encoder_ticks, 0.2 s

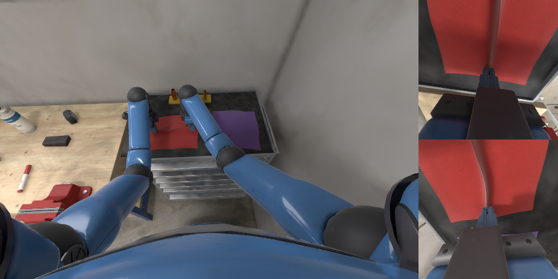R joints -27 44 59 0 -103 -63, 610 59 986, 0 0 -100, 100 1 0, 2. L joints 4 32 81 0 -113 -94, 607 257 985, 0 0 -100, -100 -1 0, 2. Torso joints 744. Base. Camera 100 -3 1657, 54 -3 -84, -5 -100 0
1736,2551,2719,2046,874,1327,2,2098,2407,2975,2046,763,982,2,744,0,0,2048

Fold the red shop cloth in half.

1730,2530,2807,2021,859,1325,0,2101,2399,3041,2054,762,982,2,744,0,0,2048
